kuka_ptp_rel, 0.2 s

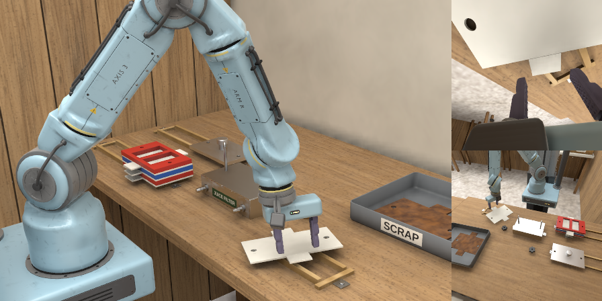R joints 52 34 21 129 -58 26 -57, 380 -253 55, 1 -14 -99, 90 -44 7, 56. Torso joints 522. Base. Camera -273 -1059 634, 52 78 -35, 82 -57 -5

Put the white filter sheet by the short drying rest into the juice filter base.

PTP_REL {A1 -1.75, A2 0.74, A3 -1.30, A4 -0.37, A5 -1.10, A6 -0.39, A7 1.81}
